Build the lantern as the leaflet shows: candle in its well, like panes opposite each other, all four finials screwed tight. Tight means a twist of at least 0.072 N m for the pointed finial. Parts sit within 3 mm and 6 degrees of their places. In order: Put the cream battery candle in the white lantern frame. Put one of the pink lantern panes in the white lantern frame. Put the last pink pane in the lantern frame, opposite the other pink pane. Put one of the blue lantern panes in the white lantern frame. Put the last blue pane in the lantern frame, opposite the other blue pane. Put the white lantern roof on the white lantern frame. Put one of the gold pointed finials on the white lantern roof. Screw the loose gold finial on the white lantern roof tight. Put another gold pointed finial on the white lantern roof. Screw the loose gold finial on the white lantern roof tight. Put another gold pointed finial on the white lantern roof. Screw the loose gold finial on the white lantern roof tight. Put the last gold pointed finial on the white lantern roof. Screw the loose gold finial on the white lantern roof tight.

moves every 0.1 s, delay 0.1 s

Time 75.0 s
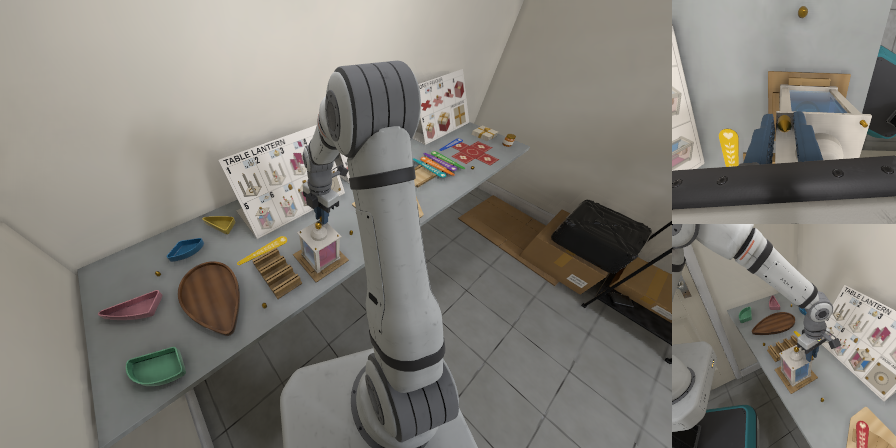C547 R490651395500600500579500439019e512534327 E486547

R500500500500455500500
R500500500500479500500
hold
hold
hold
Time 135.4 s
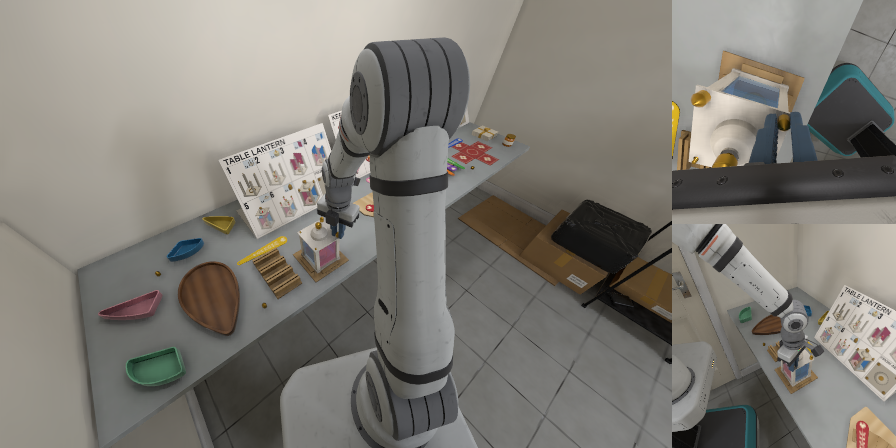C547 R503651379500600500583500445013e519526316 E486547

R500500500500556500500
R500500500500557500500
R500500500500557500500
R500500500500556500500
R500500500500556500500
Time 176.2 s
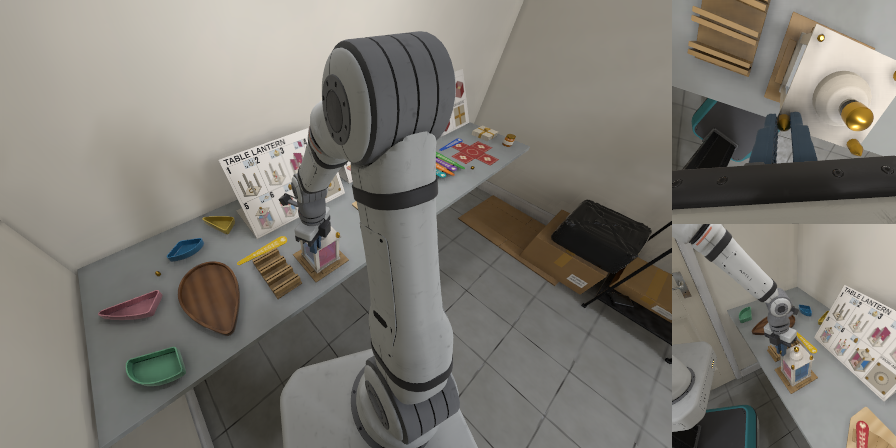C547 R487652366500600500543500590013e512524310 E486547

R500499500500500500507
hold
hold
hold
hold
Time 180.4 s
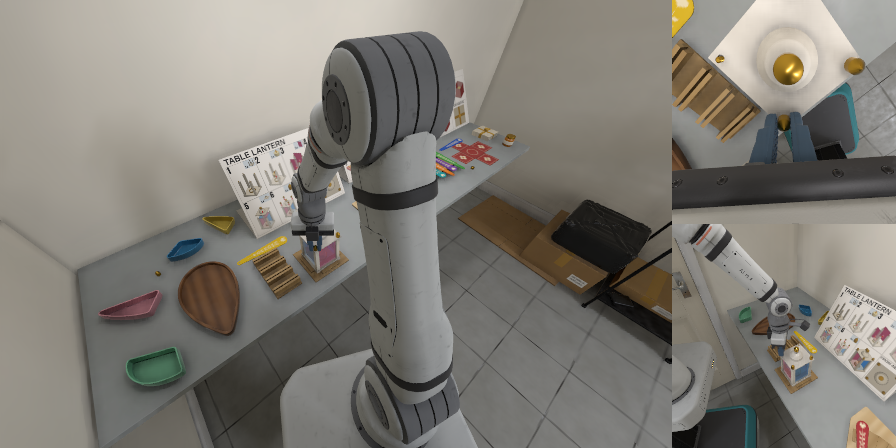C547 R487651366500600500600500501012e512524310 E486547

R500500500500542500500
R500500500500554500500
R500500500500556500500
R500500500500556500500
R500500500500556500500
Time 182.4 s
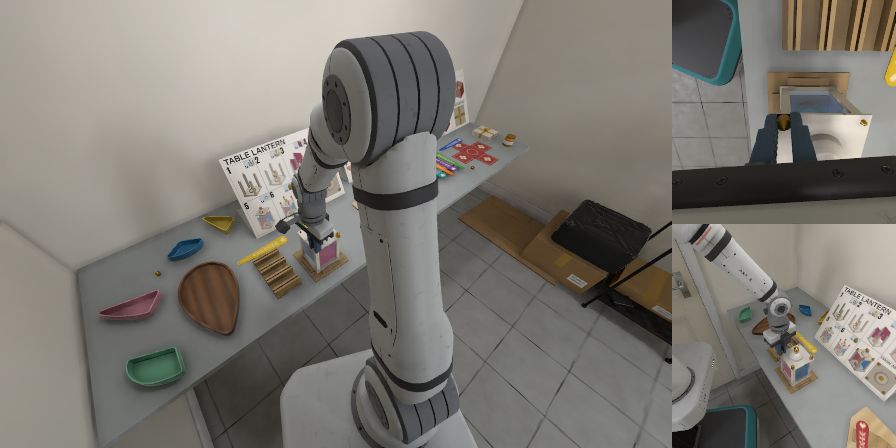C547 R486652366500600500438500578012e512524310 E486547

R501499500500556500500
R501499500500549500500
R501499500500538500500
R500499500500522500500
R500500500500509500500
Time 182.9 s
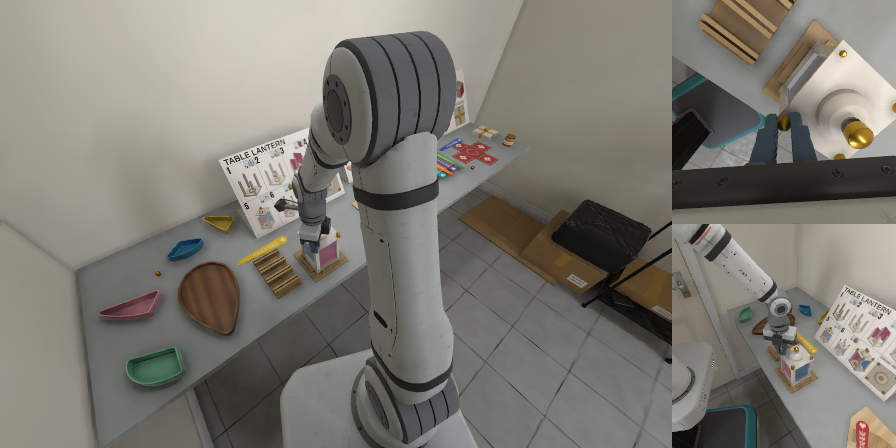C547 R487651366500600500519500598012e513524309 E486547

hold
hold
R501499500500500500514
hold
hold
hold
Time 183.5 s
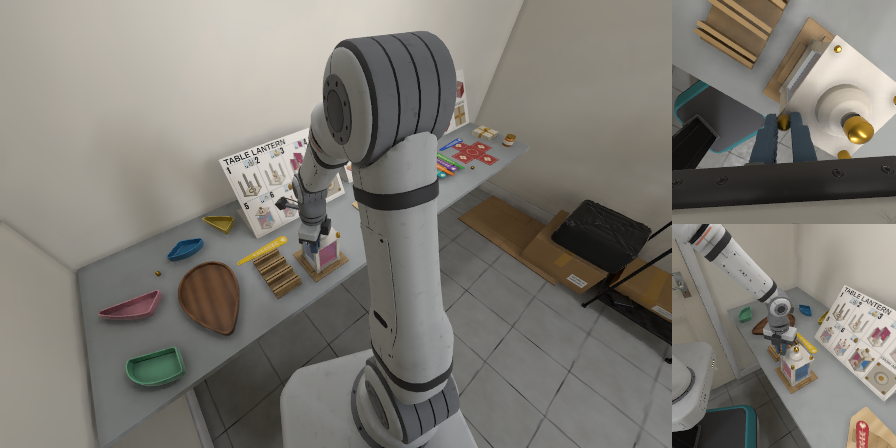C547 R487651366499600500523500597017e513524309 E486547

hold
hold
R500495500
R500484500
R498472499500493500500
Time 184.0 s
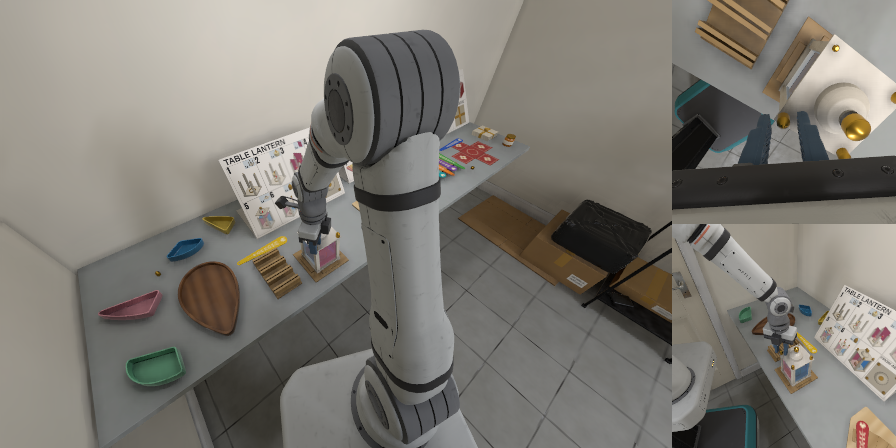C547 R487650366500600500523500597026e513524309 E486547

R495461499500478500500
R486462498500465500500
R470475496500457500500
R455489495500453499500
R447497495500451499500
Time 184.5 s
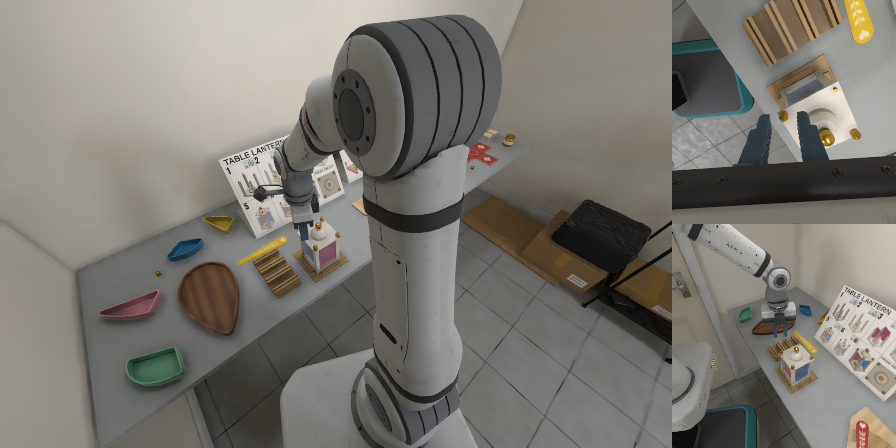C547 R477633364500600501467499594026e515520299 E486547

R445500493499451500500
R445501493499451501500
R444501493500452501500
R444501493500452501500
R446500493500454500500
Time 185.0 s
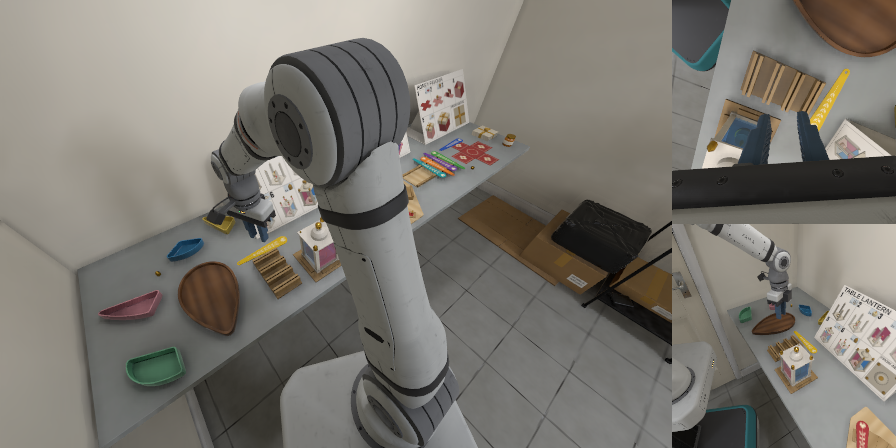C547 R447633361500600500405500530026e502524303 E486547

R450500494500459500500
R458501495499466501500
R470501497499476501500
R482500498500485501500
hold
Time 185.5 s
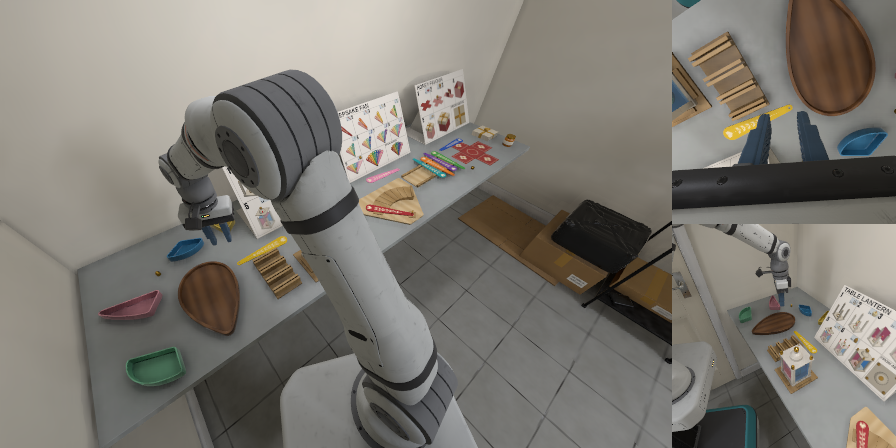C547 R425633358500600500405500468026e488531306 E486547

hold
R500500501500500500500
R500500500
B501500503
B505500515
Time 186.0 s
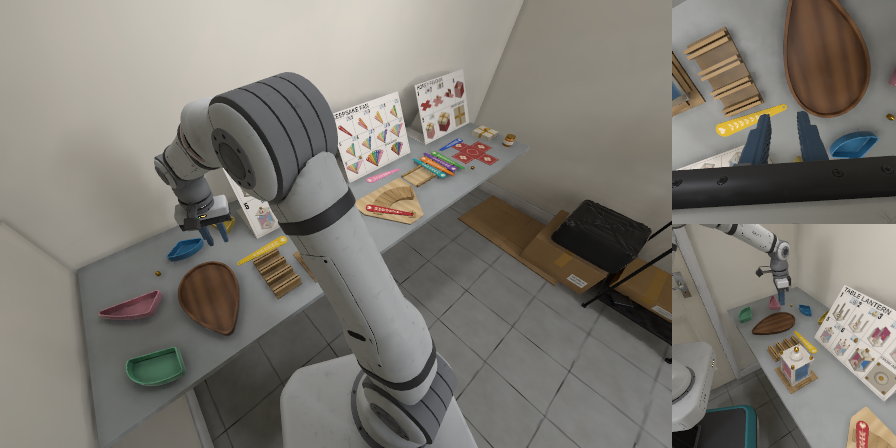C547 R424633358500600500407500464026e487531306 E486547

B512500534
R499500500 B518501554
R499500499 B521502571
R499500499 B524503580
B523504577
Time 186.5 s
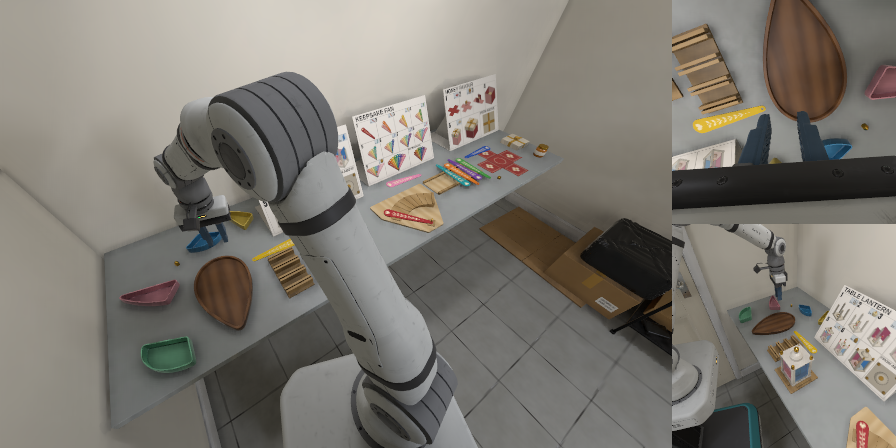C547 R423633358500600500407500464026e488531306 E486547

R499501501 B518504566
B511505545
hold
R500501502
R502499501
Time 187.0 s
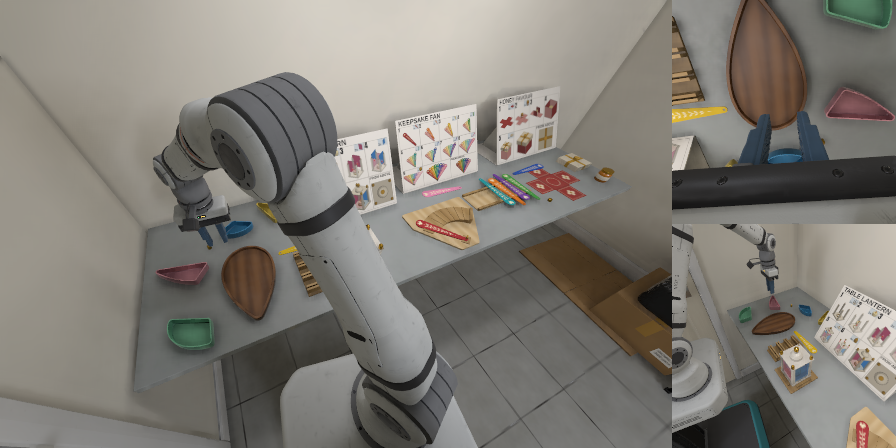C547 R423633357500600500407500464026e487531306 E486547

hold
hold
hold
hold
hold
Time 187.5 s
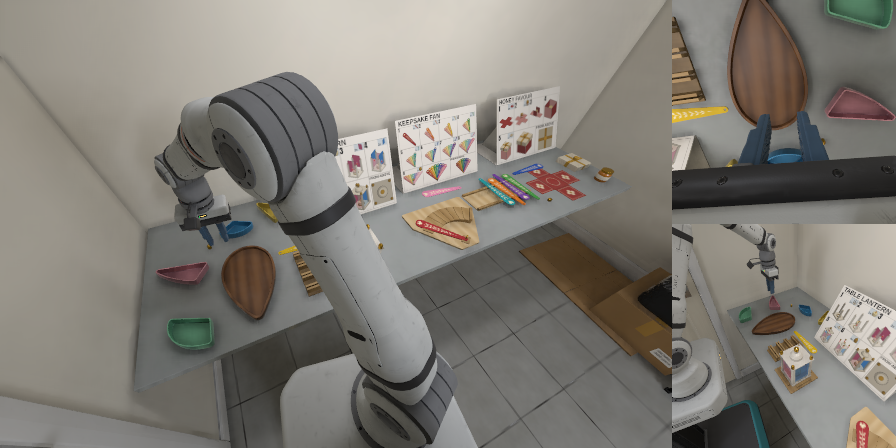C547 R424633358500600500407500464026e487531307 E486547

hold
R490500509500498500500 B500500500
R478500520500495500500
R466502532500493500500
R460501536500491500500
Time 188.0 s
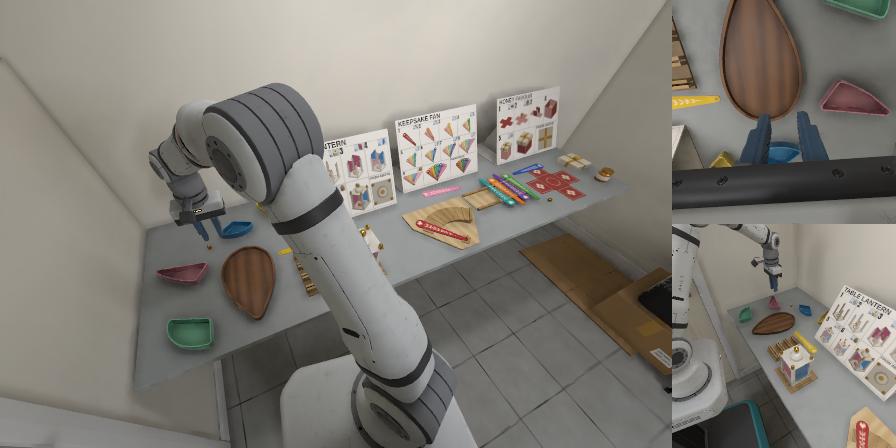C547 R417633364500600500408500460026e484535309 E486547

R459504537500490500500
R461509536500490500500
R466515531500491501500
R471521526501490501500
R476528522501490501500
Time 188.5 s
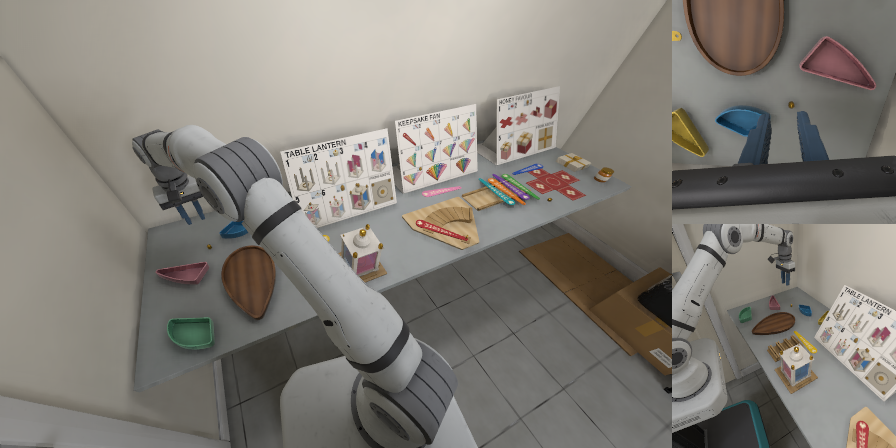C547 R397638383500600499417500444026e467557324 E486547

R481535517500490500500
R486542512500490500500
R490547508501490501500
R495549504501491501500
R498547502500492501500
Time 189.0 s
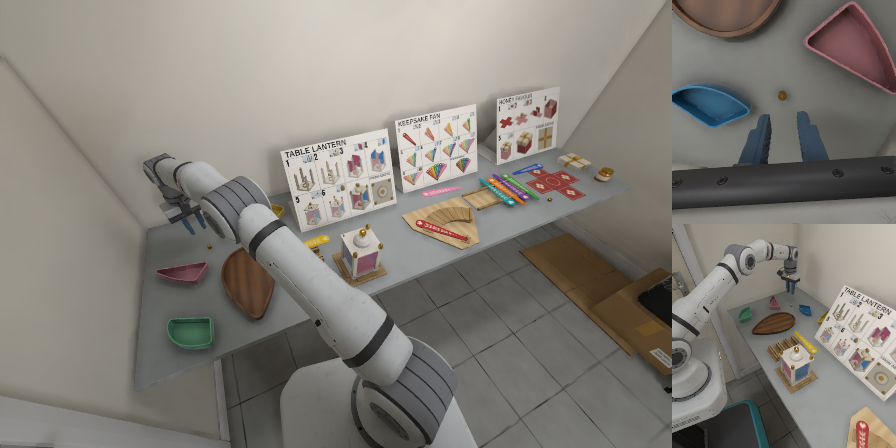C547 R388660390500600500429500429026e458579332 E486547

R500536501500493500500
R500524500501496500500
R500511499501498500500
hold
hold
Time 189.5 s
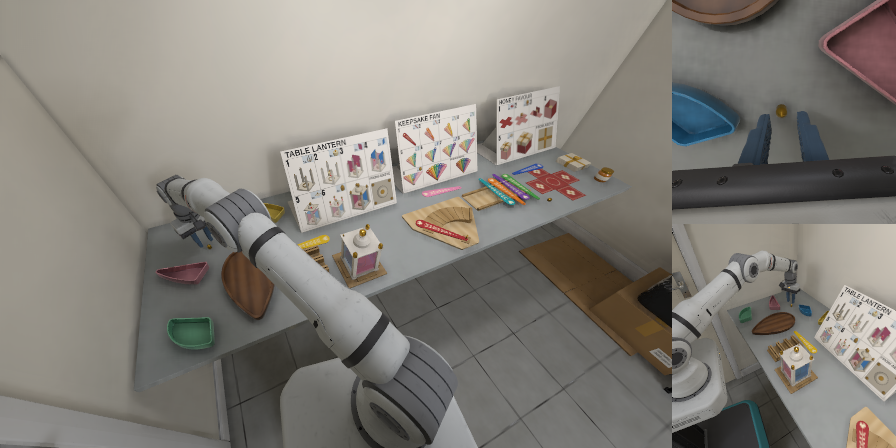C547 R388674390500600500436501423026e456588333 E486547

R501507500
R501514501
R502516502
R501513501500500501500
R501509500
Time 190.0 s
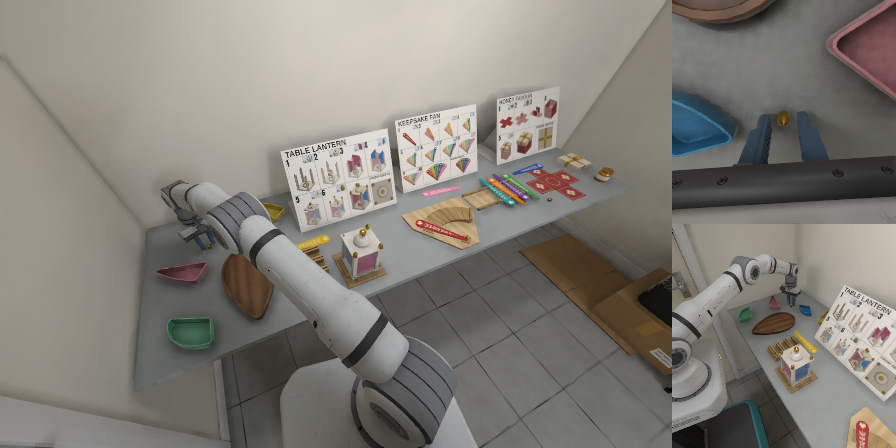C547 R389680391500600500436500423026e455591334 E486547

R501506500
R500505500
R500504500
R500503500
R500501500
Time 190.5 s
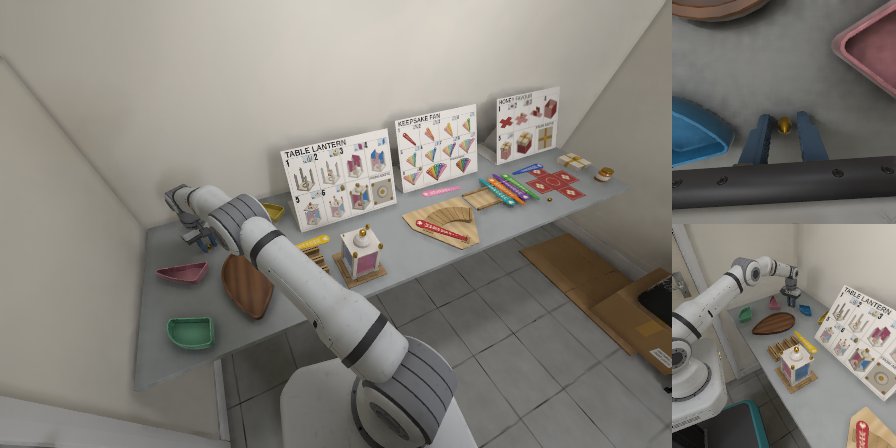C547 R389683391500600500436500423026e455592335 E486547

hold
hold
R500500500
R500499500
R500498500
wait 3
R500500500500500500495
hold
hold
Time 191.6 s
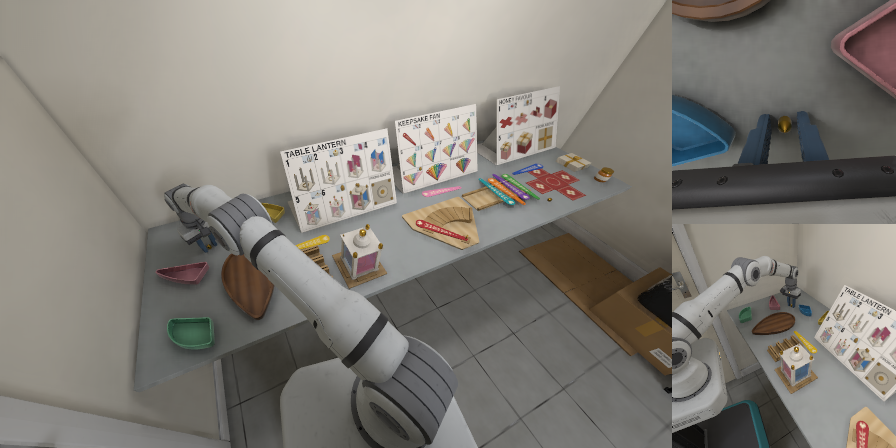C547 R389683391500600500436500423026e455592335 E486547

R500500500500500500495
hold
R500499499500500500495
hold
R500500500500500500496
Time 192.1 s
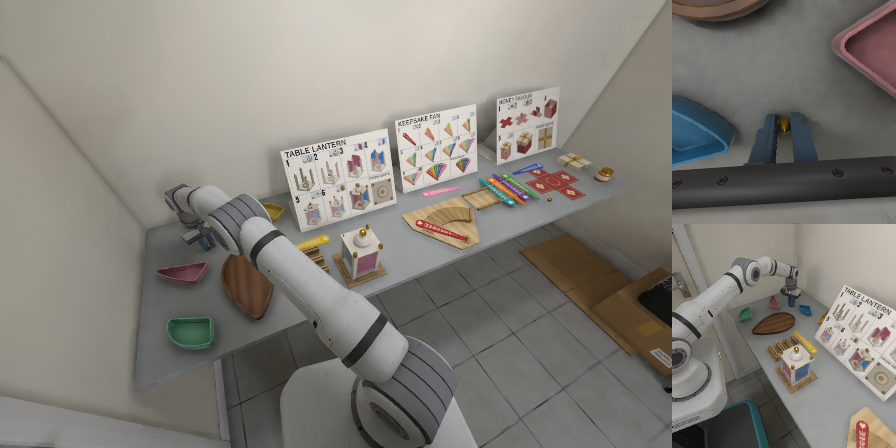C547 R389683391500600500436500423014e455592335 E486547

hold
R500500500500500500496
R500492500500500500504
R500479500500499500500
R501464500500493500500
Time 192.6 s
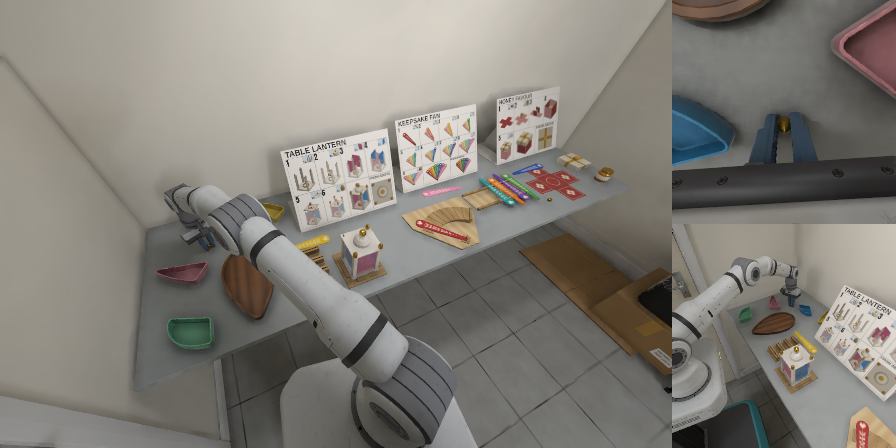C547 R389682391500600500436500423013e455592334 E486547

R501452499500484500500
R504448499500478500500
R508449499500477500500
R513454499499477499500
R518459499499477499500
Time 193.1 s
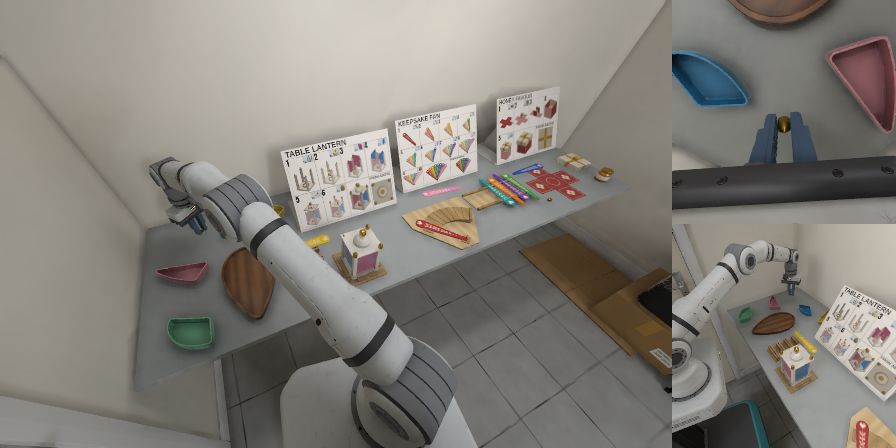C547 R390657391499600500461500408013e459577332 E486547

R523464498500478500500
R528468497500479500500
R533473496500479500500
R537479497500479500500
R543484496500480500500
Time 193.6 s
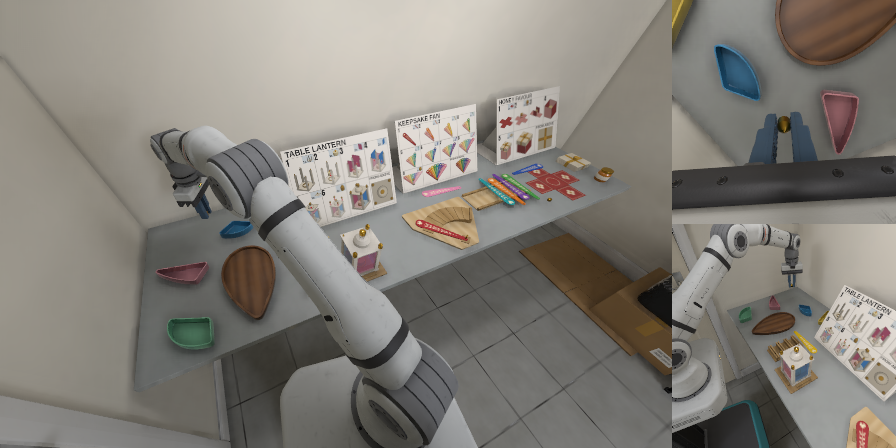C547 R404639389500600500503500400013e470558328 E486547

R548488495500481499500
R552492495500482499500
R556496495500483500500
R558499494500484500500
R559499494500484499500
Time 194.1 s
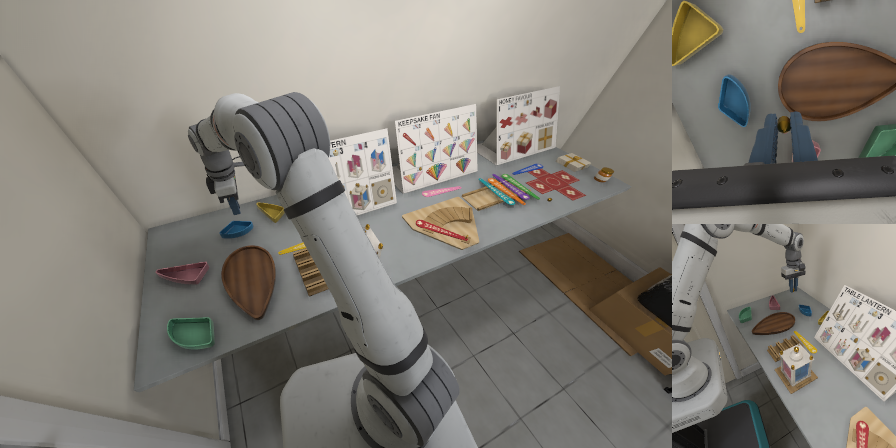C547 R431633387499600500538500407013e487540322 E486547

R558499494500484499500
R558500494500485499500
R559500494500486500500
R559499494500486500500
R558499494500486499500
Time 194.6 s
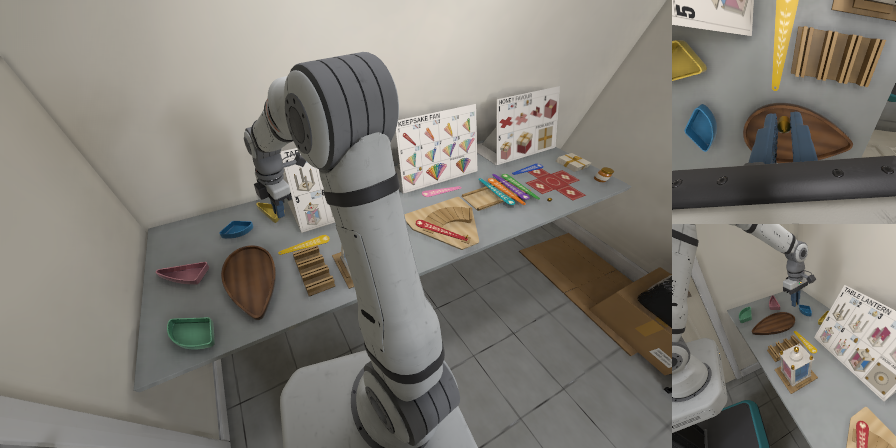C547 R463633384499600500563501422013e504528315 E486547

R558499494500487499500
R558499494500488499500
R559499495500489499500
R552504495500489499500
R540513496500488500500
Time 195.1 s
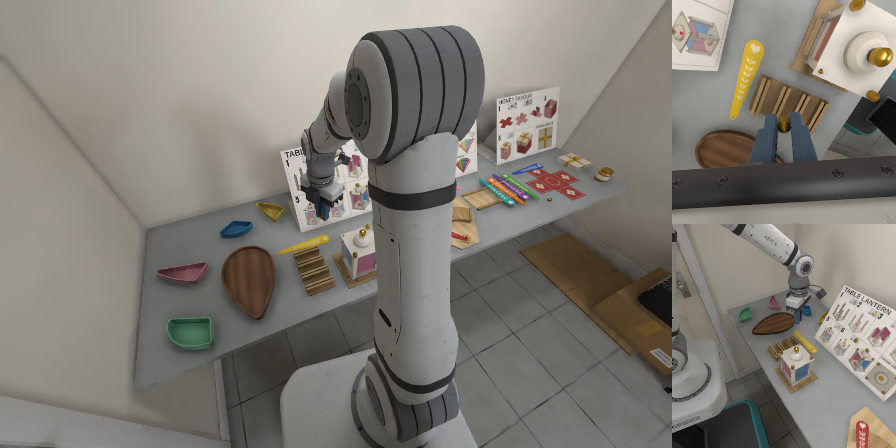C547 R495633381500600500580500440013e518522308 E486547

R525517498500488500500
R512517500500490499500
R503513500500494499500
R500506500
hold
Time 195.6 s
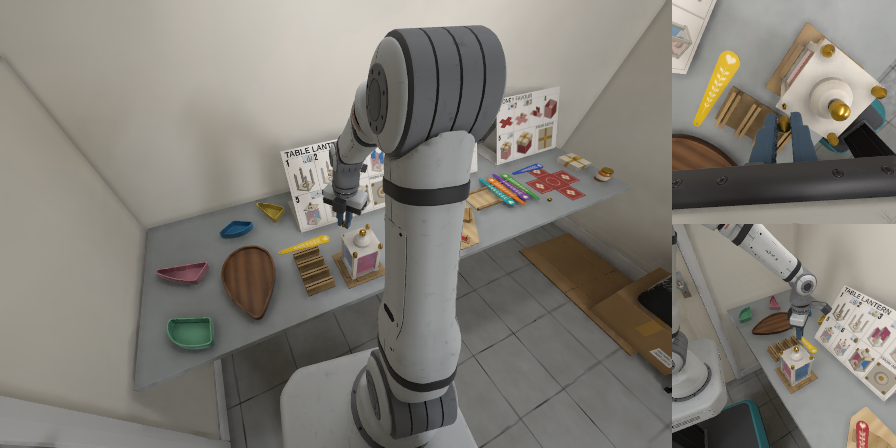C547 R508641379500600500590500455013e522523310 E486547

R500499500500500500500
hold
R500505500
R500515499
R500520500
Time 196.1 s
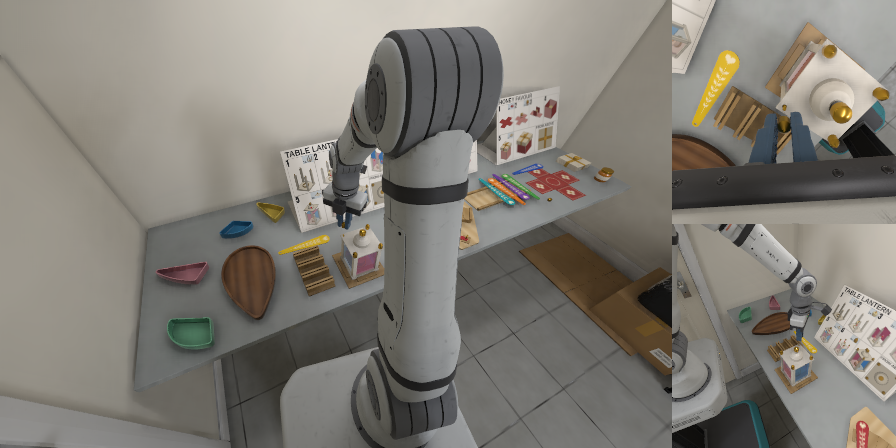C547 R508642379500600500590500456013e522523311 E486547

R500518500
R500513499
R500509499
R500506500
hold
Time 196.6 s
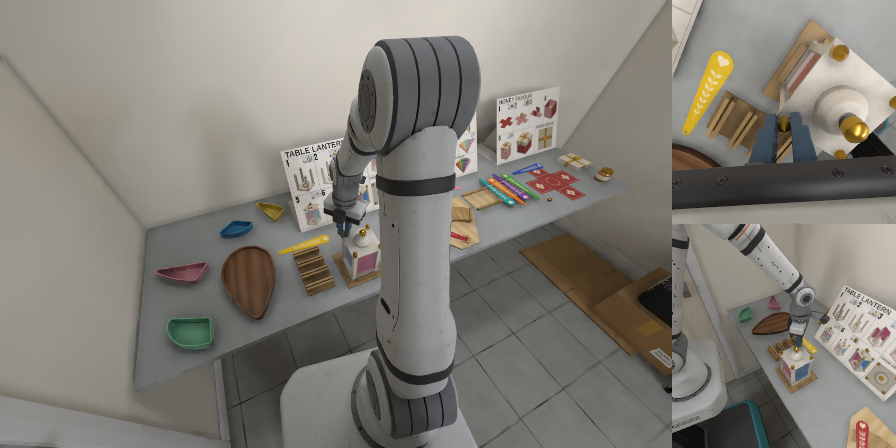C547 R508651379500600500590500456013e521526316 E486547

hold
R501501500500525500500
R501501500500550500500
R501501500500558500500
R501501499500559500500
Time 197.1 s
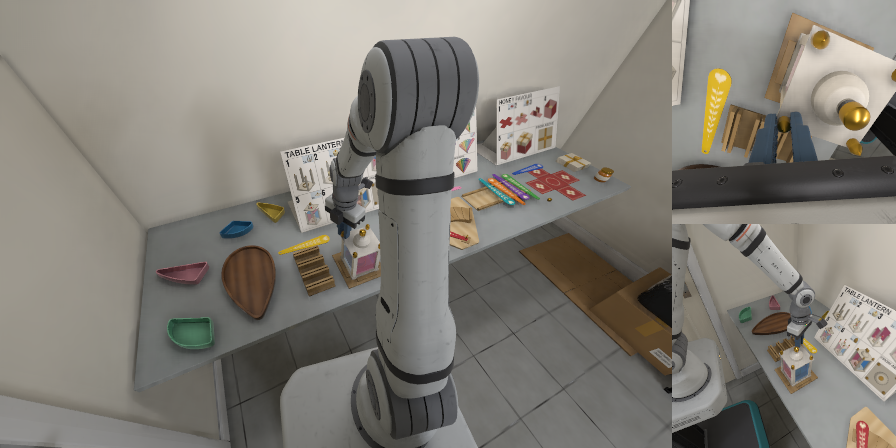C547 R508651379500600500568500427013e521526317 E486547

R501501499500560499500
R500501499500560499500
R500501499500559500500
R500501499500559500500
R500501499500560500500
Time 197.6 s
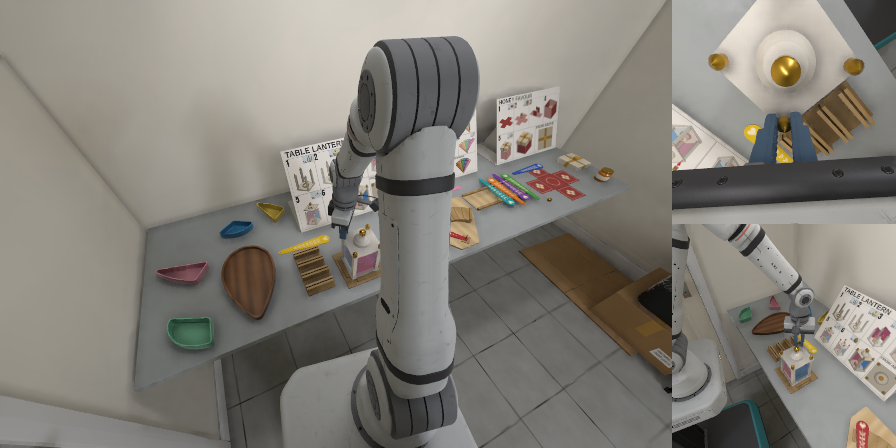C547 R508651379500600500464500407013e520526316 E486547

R500501499500560500500
R500501500499560500500
R499501500499559500500
R499501500500559500500
R499501500500560500500
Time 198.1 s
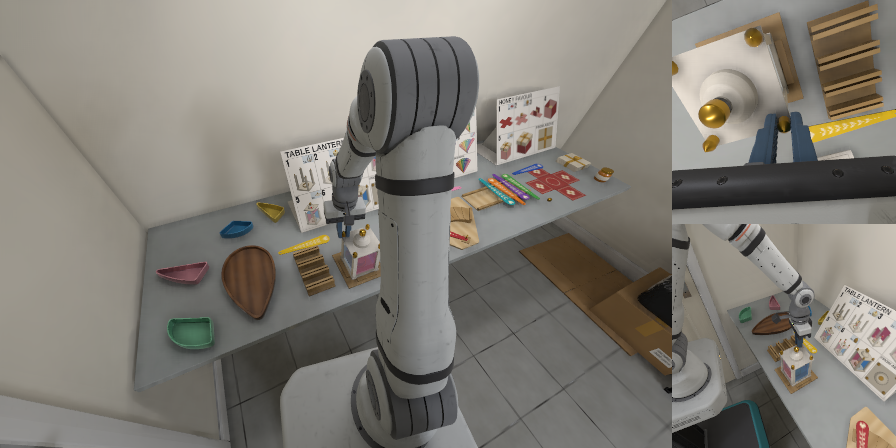C547 R507651379500600500400500491013e520526316 E486547

R499501500500560500500
R499501500500559500500
R500501501500559500500
R500501501500560500500
R500501501500560500500
